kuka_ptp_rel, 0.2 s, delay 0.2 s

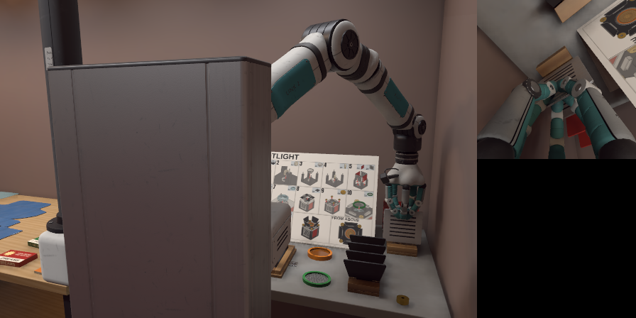R joints 30 51 71 0 57 -31, 635 -331 919, 0 0 -100, 100 1 0, 9, tips 0 -9 146, 11 -3 148, 7 12 147, -8 12 147, -10 -3 148. Torso joints 703. Base. Camera -491 -257 1262, 92 35 -17, 36 -93 -1

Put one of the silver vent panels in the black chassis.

PTP_REL {A1 -2.09, A2 -6.13, A3 4.53, A4 -0.01, A5 1.60, A6 2.10}
GRIP(0.0)
SET_thumb({thumb_x 0.0, thumb_y -1.4, thumb_z -0.5})
SET_index({index_x 1.3, index_y 0.0, index_z 0.1})
